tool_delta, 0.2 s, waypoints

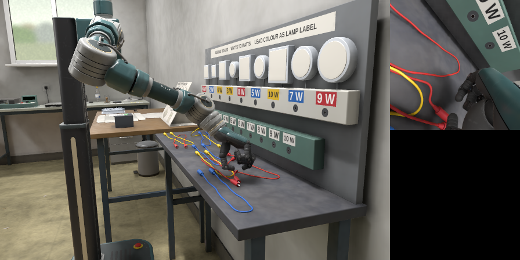R 123 276 812, 5 94 -34, 99 -1 12, 11, tips 17 29 107, 18 65 107, 7 44 74, -10 40 66, -22 39 60. Base. Camera 1085, 0 18 98, 100 3 0

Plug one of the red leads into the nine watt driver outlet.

R507497517500500500501t500500499i500500500m500500500r500500500l500500500 B500500500
